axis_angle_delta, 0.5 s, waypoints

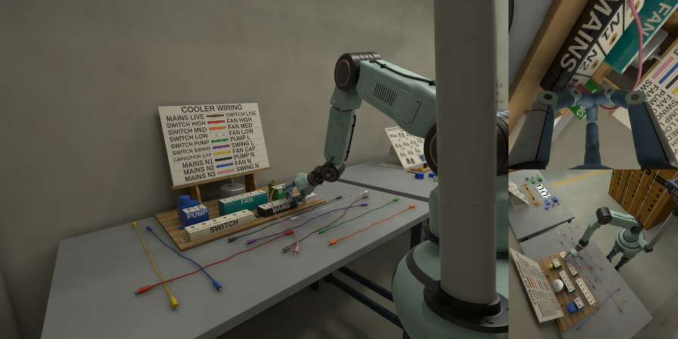R 646 -125 877, 84 16 -51, 50 12 86, 0, tips 0 -7 130, 8 2 135, -8 2 135. Base. Camera -175 567 1227, 82 -53 -22, -55 -83 -6

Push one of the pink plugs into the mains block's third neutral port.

position: 0.0 0.0 -0.2; rotation: -0.67 -0.72 0.16 0.2; gripper: 1.7; thumb: 0.0 -1.2 0.3; index: 0.9 0.7 -0.2; middle: -0.8 0.8 -0.2
base: 0.0 0.0 0.0
